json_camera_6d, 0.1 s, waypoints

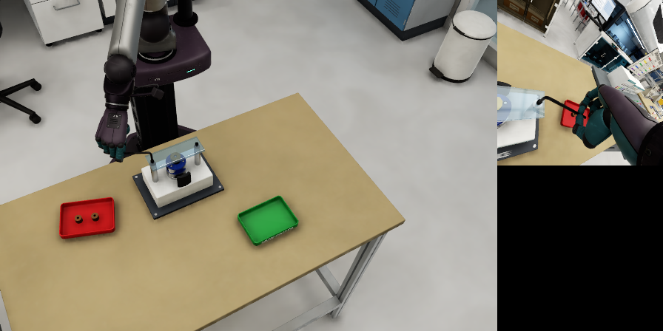R -348 -24 1337, -13 66 74, -6 74 -67, 0, tips 19 38 106, 20 52 107, 7 45 62, -10 43 56, -22 41 51. Base. Camera 1255, 5 -60 -80
{"arm": {"position": [-0.348, -0.024, 1.337], "rotation": [0.989, 0.133, 0.059, -0.060, 0.740, -0.670], "gripper": 0.000, "thumb": [0.019, 0.038, 0.106], "index": [0.020, 0.052, 0.107], "middle": [0.007, 0.045, 0.062], "ring": [-0.010, 0.043, 0.056], "little": [-0.022, 0.041, 0.051]}, "base": [0.000, 0.000, 0.000]}

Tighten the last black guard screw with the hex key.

{"arm": {"position": [-0.346, -0.040, 1.347], "rotation": [0.945, 0.315, -0.084, -0.290, 0.697, -0.656], "gripper": 0.000, "thumb": [0.021, 0.049, 0.100], "index": [0.022, 0.041, 0.100], "middle": [0.007, 0.045, 0.062], "ring": [-0.010, 0.043, 0.056], "little": [-0.021, 0.041, 0.052]}, "base": [0.000, 0.000, 0.001]}
